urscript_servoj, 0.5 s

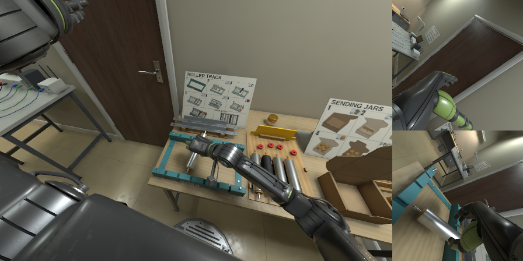R joints 42 13 -70 103 31 -48 -17, 424 144 93, 47 20 -86, 0 97 23, 47, tips 15 16 124, 24 78 126, 6 78 125, -10 40 65, -21 39 59. L joints -7 104 59 143 47 -97 165, 382 343 621, 99 -15 3, -14 -99 -2, 96, tips 15 12 123, 21 -106 124, 4 -106 125, -13 -107 122, -28 -104 102. Torso joints 459. Base. Head 20 48. Camera 95 29 625, 62 22 -75, 34 -94 0
servoj([0.7404, 0.2342, -1.2168, 1.7938, 0.5488, -0.8369, -0.3004]) # right
rq_move(129) # right
set_thumb([0.015, 0.016, 0.124]) # right
set_index([0.024, 0.078, 0.126]) # right
set_middle([0.006, 0.078, 0.125]) # right
set_ring([-0.010, 0.040, 0.065]) # right
set_little([-0.021, 0.039, 0.059]) # right
servoj([-0.1240, 1.8220, 1.0262, 2.5012, 0.8264, -1.6935, 2.8773]) # left
rq_move(0) # left
set_thumb([0.015, 0.012, 0.123]) # left
set_index([0.021, -0.106, 0.124]) # left
set_middle([0.004, -0.106, 0.125]) # left
set_ring([-0.013, -0.107, 0.122]) # left
set_little([-0.028, -0.104, 0.102]) # left
set_torso([0.459])
set_base([0.000, 0.000, 0.0000])
set_head([0.3476, 0.8461])

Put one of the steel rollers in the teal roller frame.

servoj([0.7165, 0.2174, -1.2400, 1.6705, 0.5471, -0.7280, -0.3457]) # right
rq_move(130) # right
set_index([0.024, 0.077, 0.125]) # right
set_ring([-0.010, 0.040, 0.066]) # right
set_base([0.000, 0.000, 0.0002])
